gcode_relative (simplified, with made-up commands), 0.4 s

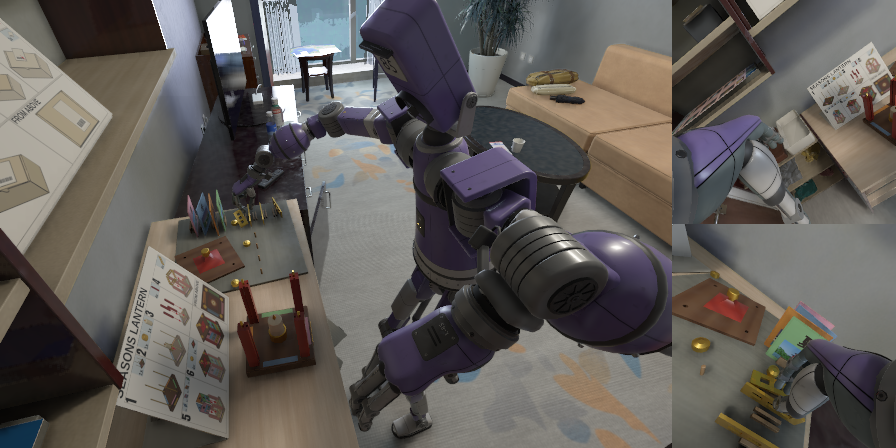R 528 -491 70, 0 0 -100, 100 4 0, 11, tips 15 34 125, 23 59 126, 6 60 125, -10 40 66. L 300 500 463, 0 0 -100, -100 0 0, 96, tips 15 12 123, 21 -106 124, 4 -106 125, -13 -107 122. Base. Camera 414 689 893, -15 -76 -63, -97 23 -4

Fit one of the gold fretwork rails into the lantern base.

T1 G91 G1 X-1.1 Y0.5 Z-14.8 A-0.5 B-0.1 C0.0 S10.9
